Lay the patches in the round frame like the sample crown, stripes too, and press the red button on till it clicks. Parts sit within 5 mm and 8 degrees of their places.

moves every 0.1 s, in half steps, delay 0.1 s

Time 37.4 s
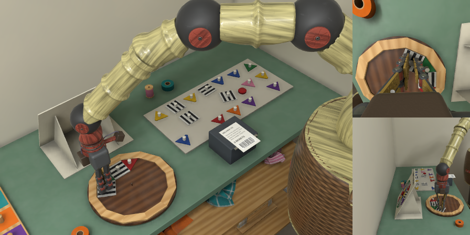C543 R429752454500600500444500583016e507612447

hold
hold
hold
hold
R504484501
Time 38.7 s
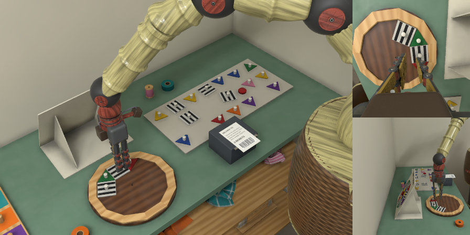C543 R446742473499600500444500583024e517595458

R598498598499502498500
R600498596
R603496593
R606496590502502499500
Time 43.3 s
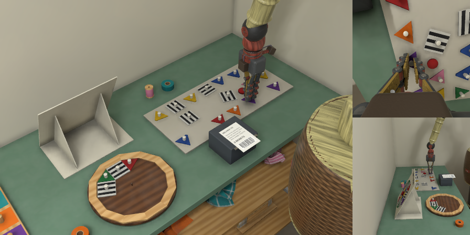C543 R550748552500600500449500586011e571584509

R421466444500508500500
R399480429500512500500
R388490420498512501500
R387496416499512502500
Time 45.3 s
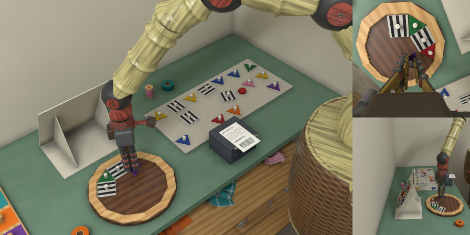C543 R445743460501600501487499599011e515597448

R434518414499510502500
R455512439499506502500
R474506465499504502500
R490500486
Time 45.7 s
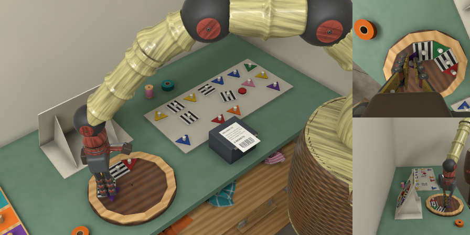C543 R432746444501600501494499600011e510605441

hold
hold
hold
hold
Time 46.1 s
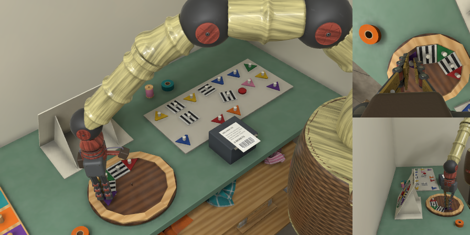C543 R432747443500600500494500600011e510606441

hold
hold
R505494503
hold
hold
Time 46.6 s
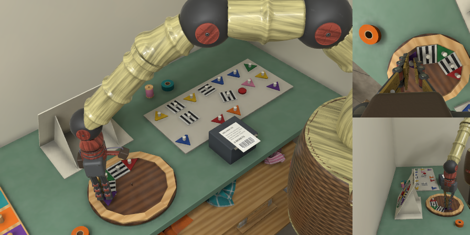C543 R432747443500600500494500600011e510605441

hold
hold
R502506501
R502518501
R504522501
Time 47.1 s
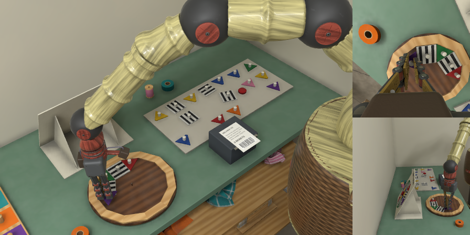C543 R432748443500600500494500600011e509607441

R502518499
R496508501
R490502503501500502513
R490496503
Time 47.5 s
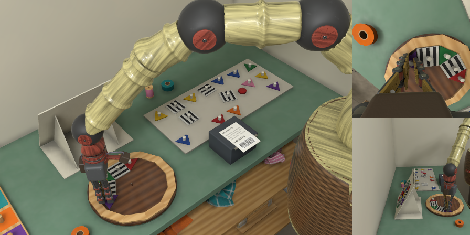C543 R431752443500600500494500600011e508610441

Re479510499
R502496499
hold
hold
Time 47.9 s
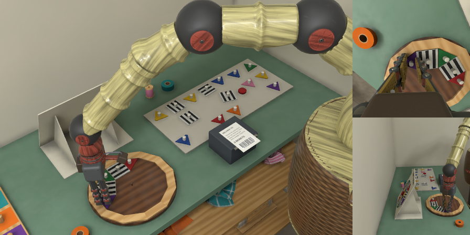C543 R430752443500600500494500600024e507610441

hold
hold
R502486501
R505472503
R509460510
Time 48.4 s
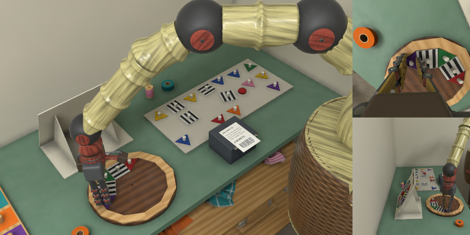C543 R430749444500600500494500600024e508608441

R520456522
R537460548499502498500
R555466575
R569480596500502500500
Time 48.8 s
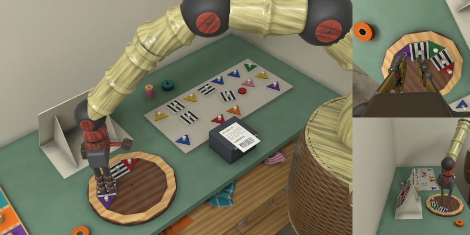C543 R438742455500600500495500600024e512599446

R575490604500502500500
R578496608500504500500
R578498608
R579498605501502498500
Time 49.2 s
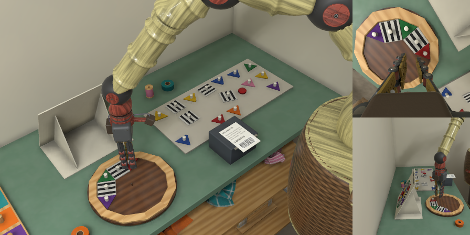C543 R454742478499600499497501600024e519592459

R579496605501502498500
R578496608
R578496610502502499500
R578496608502504499500
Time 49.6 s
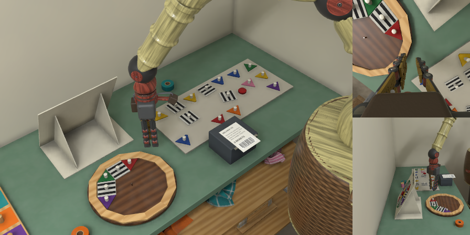C543 R470742500499600500499500600024e527589473

R580498607
R578506608
R576510606502502499500
R571514597
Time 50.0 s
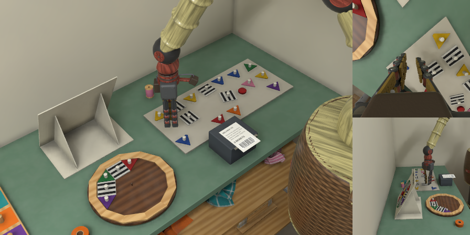C543 R484743520500600499500501600024e536588487

R564516585502502499500
R545512561
R526506535
R510500514
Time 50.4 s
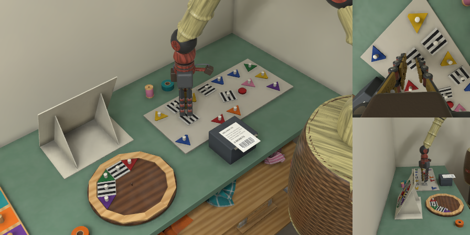C543 R494746534500600499501501600024e540591495

hold
hold
hold
hold
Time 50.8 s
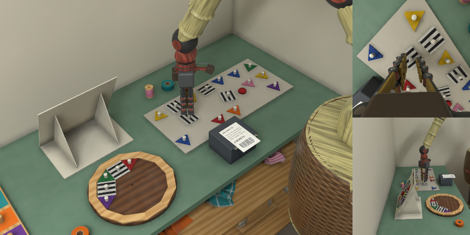C543 R494747534500600500501500600024e541591496

hold
hold
Re486506508
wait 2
R501498498
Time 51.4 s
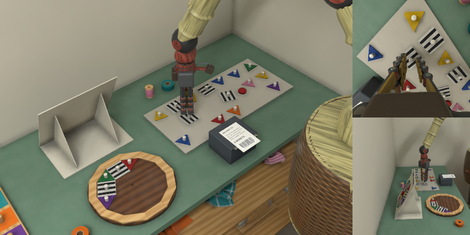C543 R494747534500600500501500600024e540591496

R501502498
R502510499
R504520499
R504528499
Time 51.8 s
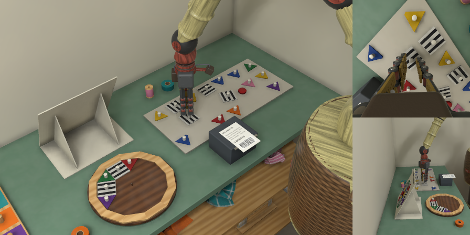C543 R494749534500600500501500600024e539593496

R502524499500502500483
R502512499
R502502499
hold
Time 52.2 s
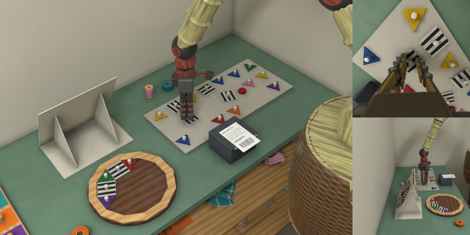C543 R494753534500600500502500600019e538595497

hold
R502498499
hold
hold
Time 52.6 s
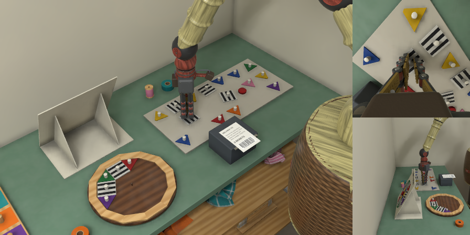C543 R494753534500600500502500600011e538596497

R502498499500500500504
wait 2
R502486499
R501472498
R495458489500498500500
